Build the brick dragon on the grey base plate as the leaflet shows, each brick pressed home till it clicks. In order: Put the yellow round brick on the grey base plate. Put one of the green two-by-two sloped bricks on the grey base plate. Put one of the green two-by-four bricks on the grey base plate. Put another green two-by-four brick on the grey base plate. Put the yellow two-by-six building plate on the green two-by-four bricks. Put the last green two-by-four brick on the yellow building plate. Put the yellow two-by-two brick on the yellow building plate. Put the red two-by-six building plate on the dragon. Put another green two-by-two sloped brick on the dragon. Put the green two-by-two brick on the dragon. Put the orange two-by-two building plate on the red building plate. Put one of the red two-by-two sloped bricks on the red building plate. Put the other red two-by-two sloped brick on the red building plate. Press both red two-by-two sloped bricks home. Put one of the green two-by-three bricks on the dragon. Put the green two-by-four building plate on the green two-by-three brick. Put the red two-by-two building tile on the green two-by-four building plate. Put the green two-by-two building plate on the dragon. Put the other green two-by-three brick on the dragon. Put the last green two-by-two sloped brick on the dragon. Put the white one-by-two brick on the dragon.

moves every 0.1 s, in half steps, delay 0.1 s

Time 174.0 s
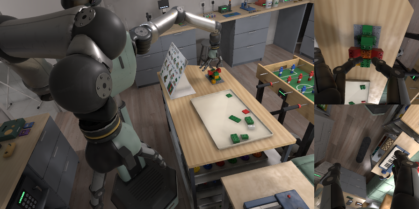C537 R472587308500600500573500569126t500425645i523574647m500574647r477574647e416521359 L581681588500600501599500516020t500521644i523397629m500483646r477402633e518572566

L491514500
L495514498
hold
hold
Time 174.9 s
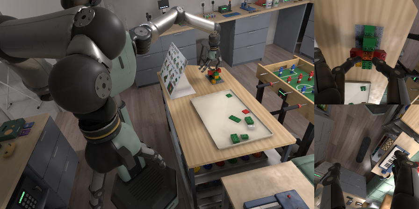C537 R472587308500600500573500569126t500425645i523574647m500574647r477574647e416521359 L580684588500600501599500517024t500522644i523398629m500480646r477402633e518573566

L500510500
L498510501
L496508502
L497508499
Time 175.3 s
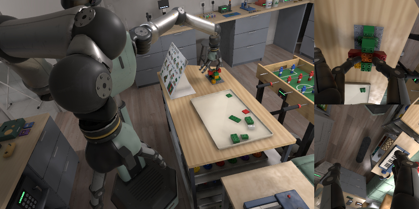C537 R472587308500600500573500569126t500425645i523574647m500574647r477574647e416521359 L581686588500600501599500517023t500521644i523398629m500480646r477402633e519574565

L497510499t500502501
L498512501m500497501
L498514501t500504502
L498516501t500505502m500494502
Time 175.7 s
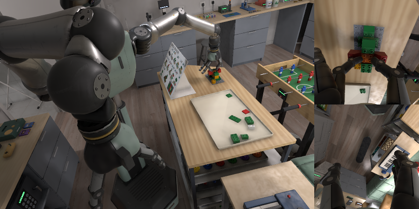C537 R472587308500600500573500569126t500425645i523574647m500574647r477574647e416521359 L581687588500600501599500517017t500518643i523398629m500484645r477402633e520575564

L497516499500500500500t500507503m500493503
L497518499t500509503m500491503
Lt500510504m500489504
L497518499t500511504m500487504
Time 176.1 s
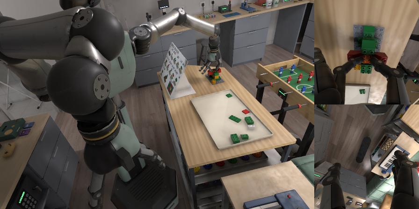C537 R472587307500600500573500569126t500425645i523574647m500574647r477574647e416521359 L581688588500600501598499517013t500517643i523398629m500486644r477402633e520575564

Lt500513504m500486504
Lt500514504m500485504
Lt500515505m500483505
Lt500516505m500482505
L498510501t500518505m500481505
L497502499t500519504m500479505
L499492498t500520504m500478505
L500484500t500520504m500477505
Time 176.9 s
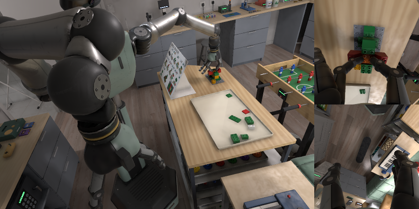C537 R472587308500600500573500569126t500425645i523574647m500574647r477574647e416521359 L581687588500600501599500517017t500519644i523398629m500484645r477402633e519574565

L497478499t500518504m500480504
L497476499t500515503e491498509
L496484500m500491501
Lt500503500m500496500
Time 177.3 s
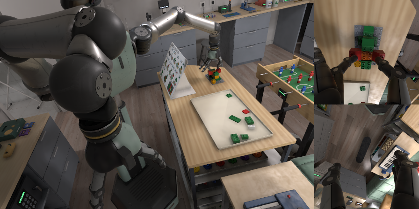C537 R472587308500600500573500569126t500425645i523574647m500574647r477574647e416521359 L581683588500600501599500517045t500531647i523398629m500468650r477402633e518573566

Lt500495499m500501499
Lt500488498m500505499
Lt500488497m500509498
L497496499t500491498m500512498
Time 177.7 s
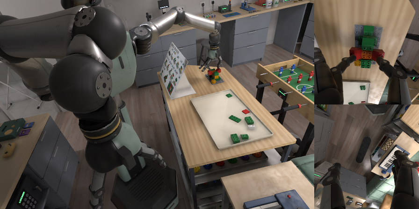C537 R472587308500600500573500569126t500425645i523574647m500574647r477574647e416521359 L581682588500600501599500517047t500532647i523398629m500467649r477402633e518573566

Lm500510498
L498492492t500504499m500500498
L500482479t500508500m500494499
L504480455t500510500m500491500
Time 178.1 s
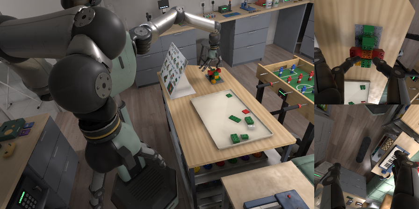C537 R472587308500600500573500569126t500425645i523574647m500574647r477574647e416521359 L581681587500600501599500517031t500525645i523398629m500476647r477402633e517572567

L508488426500502500500m500493500
L511496401
L512502390500504500500
L514506384
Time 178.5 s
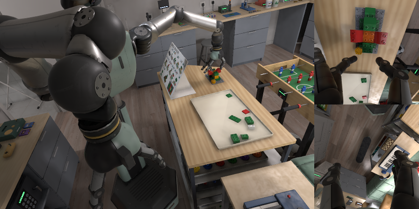C537 R472587308500600500573500569126t500425645i523574647m500574647r477574647e416521359 L584679569500600501599500516047t500533645i523398629m500468647r477402633e518572566

L514508384500502500500
L514510384
L511510388498502501500
L514510384498504501500
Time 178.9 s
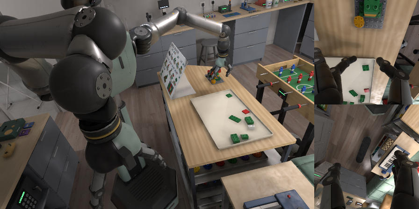C537 R472587308500600500573500569126t500425645i523574647m500574647r477574647e416521359 L587682544500600501599500514048t500533645i523398629m500468647r477402633e525575560

L514512384500504500500
L513512387
L513510387500502500500
L514510384500504500500
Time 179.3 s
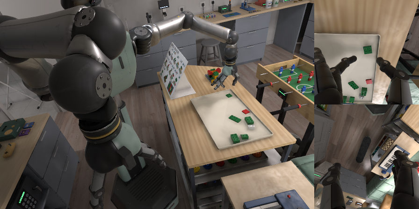C537 R472587308500600500573500569126t500425645i523574647m500574647r477574647e416521359 L591685519500600501599500512048t500533645i523398629m500468647r477402633e534581550

L514510384e549528427
L513510387499502498500e546522424
L514510384499504498500e544522416
L512512385
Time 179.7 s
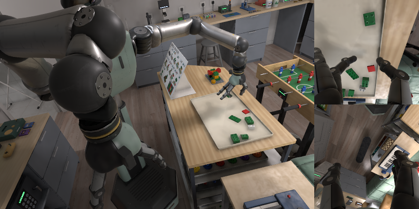C537 R472587308500600500573500569126t500425645i523574647m500574647r477574647e415520359 L594687497500600501599500510048t500533645i523398629m500468647r477402633e542585539

L514510384500502500500
L513510387500502500500
L512510394500504500500
L510514411
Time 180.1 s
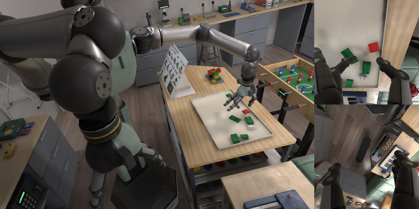C537 R472587308500600500573500569126t500425645i523574647m500574647r477574647e415521359 L598690472500600501600500508048t500533645i523398629m500468647r477402633e549590519

L506524438
L502524465
L498510488
hold
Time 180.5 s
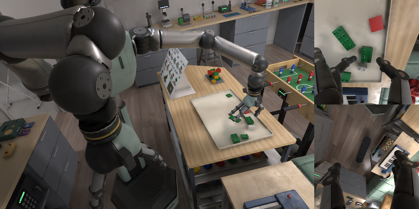C537 R472587308500600500573500569126t500425645i523574647m500574647r477574647e415520359 L600695457500600501600500507048t500533645i523398629m500468647r477402633e551594504

hold
hold
L497498499
L497500499t500498500m500502500
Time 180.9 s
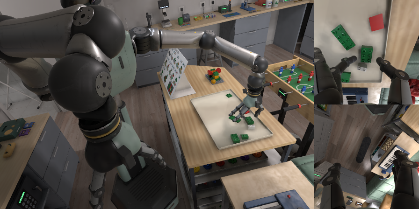C537 R472587308500600500573500569126t500425645i523574647m500574647r477574647e415520359 L600695457500600500600500507048t500533645i523398629m500468647r477402633e551595504

L496510502t500494500m500505500
L495520503t500491500m500509500
L495524503499502498500t500489500m500511500
L497518499t500498500m500501500
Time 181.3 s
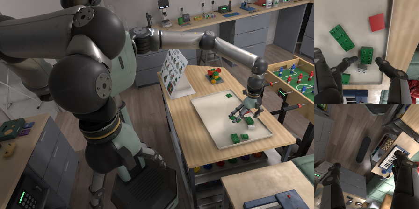C537 R472587308500600500573500569126t500425645i523574647m500574647r477574647e415520359 L600698457500600501600500507040t500530645i523398629m500472647r477402633e551596503

L497512499t500492498i500501501m500510497r500497497
L497508499t500484494i500504503m500523491r500500499
Lt500476490i500507506m500535484r500503502
Lt500476490i500507505m500534484r500505504
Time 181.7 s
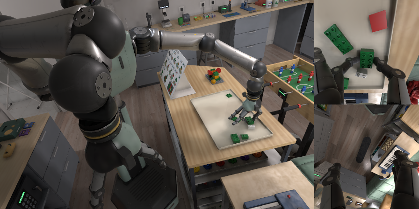C537 R472587308500600500573500569126t500425645i523574647m500574647r477574647e415520359 L600702457500600500600500506026t500522644i523400632m500479645r477403634e551598502

L496496500i500506505r500504503
L496490500t500477491i500506505r500503502
L496472502i500507504
L497456508i500506504
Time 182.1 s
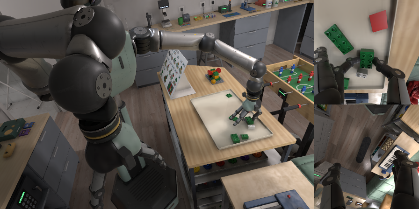C537 R472587308500600500573500569126t500425645i523574647m500574647r477574647e415521359 L600700457500600500600500506025t500522644i523407637m500479645r477411640e551596504

L492450536500498500500t500478491i500505503r500499499
L487456570i500507504
L484466599498498501500i500505503
L482476611498498501500
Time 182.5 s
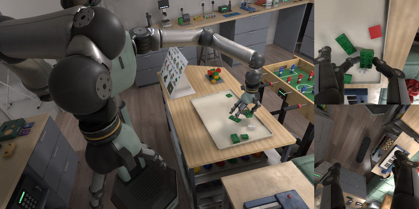C537 R472587308500600500573500569126t500425645i523574647m500574647r477574647e415520359 L599691467501600500600499507025t500522644i523415642m500479645r477415642e549591519

L481480618500496500500i500503501
L481480614
L480480617501498502500
L480480612500498500500i500503501
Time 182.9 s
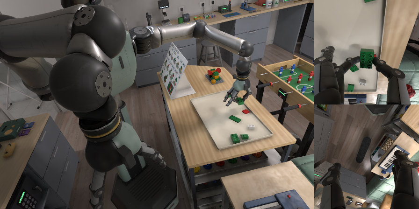C537 R472587308500600500573500569126t500425645i523574647m500574647r477574647e415521359 L595688490501600500600499509025t500522644i523419644m500479645r477415643e544587535

L480480617500496500500
L482480616
L484482615500496500500
L482482616
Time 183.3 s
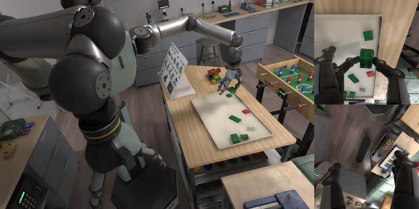C537 R472587308500600500573500569126t500425645i523574647m500574647r477574647e415521359 L592684515500600500599500511025t500522644i523421644m500479645r477415643e534581551

L481480614500498500500e460482544
L481480614500498500500e460486539
L480480617500496500500e461486537
L481482614500496500500
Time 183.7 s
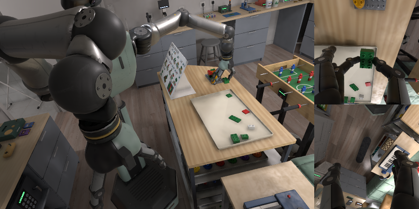C537 R472587308500600500573500569126t500425645i523574647m500574647r477574647e416521359 L588679544500600500599500513025t500522644i523421644m500479645r477415643e522575563

L482488616
L483492609500498500500
L485494596500496500500
L486500582
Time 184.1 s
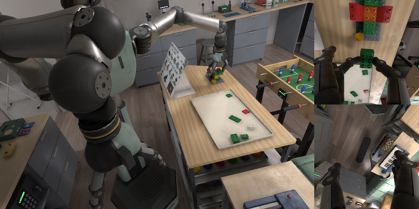C537 R472587308500600500573500569126t500425645i523574647m500574647r477574647e416521359 L584677568500600500599500516025t500522644i523421644m500479645r477415643e517572567

L490512550
L493520526
L497514508
hold
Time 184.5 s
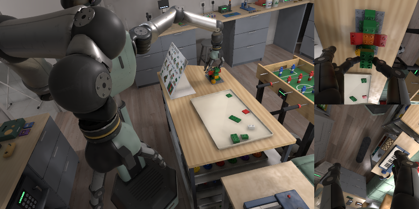C537 R472587308500600500573500569126t500425645i523574647m500574647r477574647e416521359 L582680578500600500599500516025t500522644i523421644m500479645r477415643e517572566

hold
hold
L497508499502500499500
L497516499
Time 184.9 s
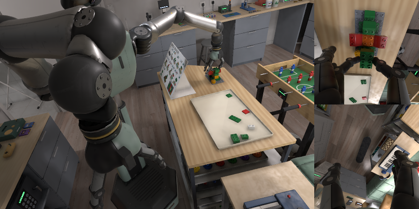C537 R472587308500600500573500569126t500425645i523574647m500574647r477574647e416521359 L583682578500600500599500516025t500522644i523421644m500479645r477415643e518572566

L497514499
L498508501
hold
L497500499
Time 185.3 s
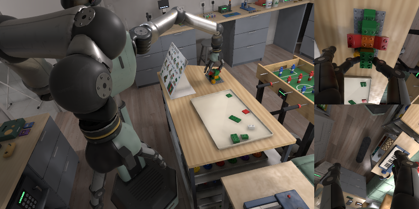C537 R472587308500600500573500569126t500425645i523574647m500574647r477574647e416521359 L583684578500600501599500516025t500522644i523421644m500479645r477415643e518573566

hold
hold
L496508502
L496514502497500499500
